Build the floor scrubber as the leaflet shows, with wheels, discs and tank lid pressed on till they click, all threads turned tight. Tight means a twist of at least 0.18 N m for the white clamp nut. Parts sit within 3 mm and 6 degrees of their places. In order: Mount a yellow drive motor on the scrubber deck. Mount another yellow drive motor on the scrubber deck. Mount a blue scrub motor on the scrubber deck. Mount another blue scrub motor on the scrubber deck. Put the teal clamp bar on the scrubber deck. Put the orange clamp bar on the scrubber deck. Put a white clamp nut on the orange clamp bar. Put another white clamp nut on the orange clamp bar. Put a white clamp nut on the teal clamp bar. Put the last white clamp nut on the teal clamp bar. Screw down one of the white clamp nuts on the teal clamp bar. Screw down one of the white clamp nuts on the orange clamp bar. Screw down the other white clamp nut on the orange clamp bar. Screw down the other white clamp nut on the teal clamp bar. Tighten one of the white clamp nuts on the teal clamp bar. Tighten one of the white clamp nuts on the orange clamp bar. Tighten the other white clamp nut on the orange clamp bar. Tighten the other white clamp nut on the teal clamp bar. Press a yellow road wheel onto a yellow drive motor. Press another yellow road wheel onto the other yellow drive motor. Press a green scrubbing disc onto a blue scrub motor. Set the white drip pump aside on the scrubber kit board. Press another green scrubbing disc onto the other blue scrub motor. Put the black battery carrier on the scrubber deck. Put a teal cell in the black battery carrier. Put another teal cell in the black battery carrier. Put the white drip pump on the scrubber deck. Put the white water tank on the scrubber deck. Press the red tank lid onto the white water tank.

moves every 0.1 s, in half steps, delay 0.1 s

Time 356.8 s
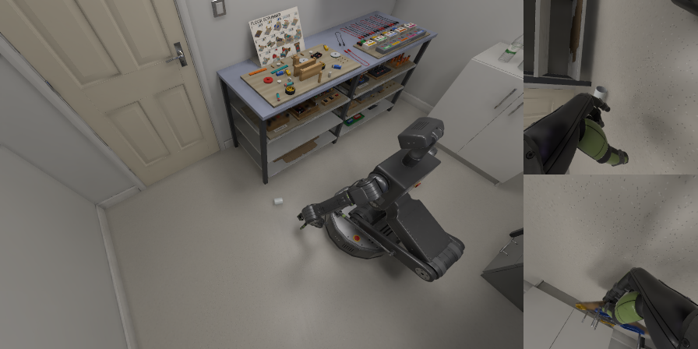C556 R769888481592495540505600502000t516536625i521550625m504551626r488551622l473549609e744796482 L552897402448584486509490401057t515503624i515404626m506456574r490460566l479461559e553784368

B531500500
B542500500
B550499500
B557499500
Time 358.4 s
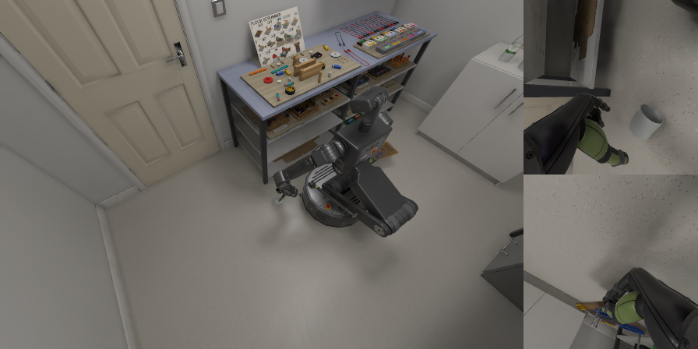C556 R731888540592495539505600502000t516536625i521550625m504551626r488551622l473549609e706796541 L514897460448584486509489401058t515503624i515404626m506456574r490460566l479461559e515784426

hold
hold
L511520503500498500500
L522540504502496499500
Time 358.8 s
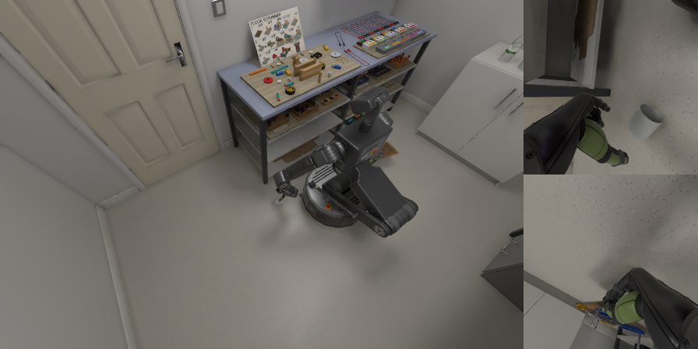C556 R731888540592495540505600502000t516536625i521550625m504551626r488551622l473549609e706796540 L514897460448584486509490401058t515503624i515404626m506456574r490460566l479461559e515784426

L526548505502496499500
Rt509552464r500495498 L524546505502494499500
L523544506
L522540504500496500500
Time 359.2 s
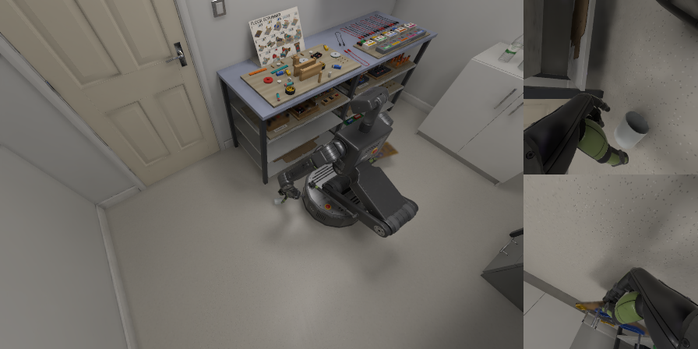C556 R731888540592495540505600502000t516536625i521550625m504551626r487551622l473549609e706796540 L520908461449585485513491401058t515503624i515404626m506456574r490460566l479461559e522792429

L513522502
L504508501
hold
L500500500500500500500
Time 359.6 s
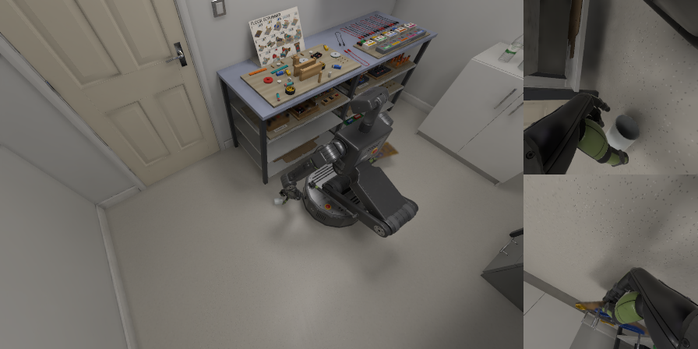C556 R731888540592495540505600502000t515536625i521550625m504551626r487551622l473549609e706796540 L522912462449585485514491401058t515503624i515404626m506456574r490460566l479461559e527797431

L502496501501500502500
Rr501494497 L518480503500504508500e497498503
L533464505502508514500e496496501
L524472503501506510500
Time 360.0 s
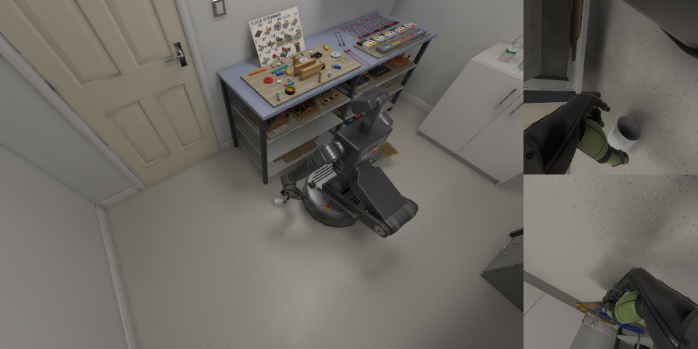C556 R731888540592495540505600502000t515536625i521550625m504551626r487551622l473549609e706796540 L525909462445583486513492401058t515503624i515404626m506456574r490460566l479461559e526797432

L509490502
hold
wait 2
Lt500501500i501499500m500500504
Lt500504500i504495500m499497521
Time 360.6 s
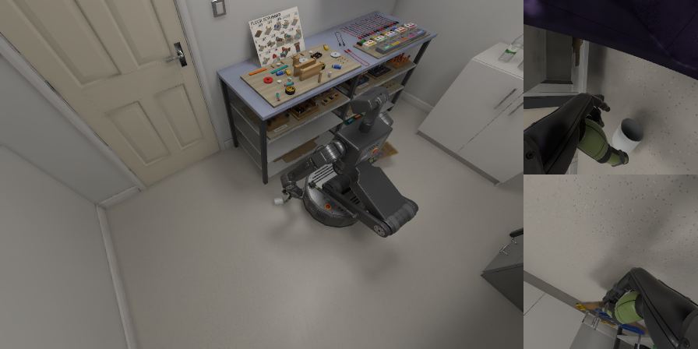C556 R731888540592495540505600502000t516536625i521550625m504551626r486550622l473549609e706796540 L527907463443581487511493401058t515503624i515404626m506456574r490460566l479461559e526797431

Lt500507499i506493499m499477542
Lt500507499i506493499m500446544
Lt500505499i505496499m501448527
Lm501466507
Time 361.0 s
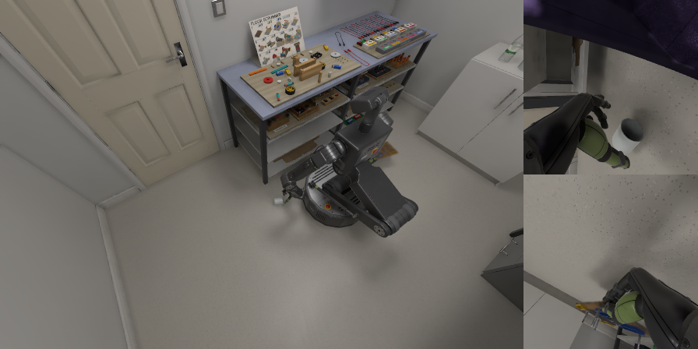C556 R731888540592495540505600502000t516536625i521550625m504551626r486550622l473549609e706796540 L527907463443581487511493401080t515510624i521396625m505433618r490460566l479461559e526797431

Lm501483500
hold
L498502499t500495502i500505501m500504500
L489514497t500490501m500510499
